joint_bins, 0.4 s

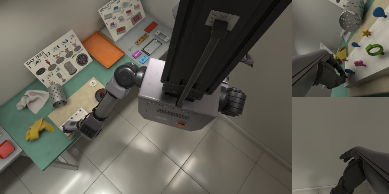R joints 23 9 79 -22 -77 55, 584 -423 273, 6 -1 -100, 56 -83 4, 96, tips 15 -12 123, 26 105 124, 5 106 125, -16 106 122, -40 102 103. L joints -48 23 56 -42 -55 128, -171 627 46, -50 33 -80, -13 -94 -30, 0, tips 15 -39 124, 21 -53 126, 5 -44 74, -11 -40 66, -27 -37 59. Torso joints 694. Base. Camera -347 65 1432, 39 7 -92, 27 -96 4

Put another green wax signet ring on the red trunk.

128 128 128 128 128 128 255 128 128 128 128 128 128 128 128 128 128 128 128 128 128 128 125 129 133 130 126 127 0 129 124 127 128 133 126 128 128 126 128 128 126 128 128 127 128 128 128 128
